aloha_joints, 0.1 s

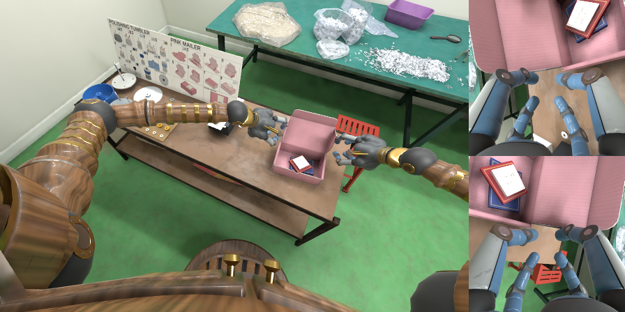R joints 88 78 -118 118 56 -28 79, 635 -376 143, 60 35 -72, 71 -64 28, 50, tips 0 -35 179, 35 0 179, 0 34 179, -35 0 179. L joints 37 67 -106 106 42 -42 97, 695 -88 143, 41 -56 -72, -91 -30 -28, 50, tips 0 35 179, 35 1 179, 0 -35 178, -35 0 179. Torso joints 267. Base. Camera 103 7 856, 51 8 -85, 14 -99 0
[0.643, 1.172, -1.843, 1.855, 0.741, -0.740, 1.686, 0.26, 0.000, 0.035, 0.179, 0.035, 0.001, 0.179, 0.000, -0.035, 0.178, -0.035, 0.000, 0.179, 1.540, 1.366, -2.061, 2.058, 0.976, -0.494, 1.374, 0.26, 0.000, -0.035, 0.179, 0.035, 0.000, 0.179, 0.000, 0.034, 0.179, -0.035, 0.000, 0.179, 0.267, 0.000, 0.000, 0.000]

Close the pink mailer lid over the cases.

[0.637, 1.209, -1.862, 1.826, 0.840, -0.673, 1.624, 0.27, 0.000, 0.037, 0.179, 0.039, 0.001, 0.180, 0.000, -0.037, 0.178, -0.037, 0.000, 0.179, 1.492, 1.436, -2.102, 2.020, 1.128, -0.399, 1.284, 0.27, 0.000, -0.037, 0.179, 0.040, -0.001, 0.180, 0.000, 0.037, 0.179, -0.036, 0.000, 0.179, 0.267, 0.000, 0.000, 0.000]
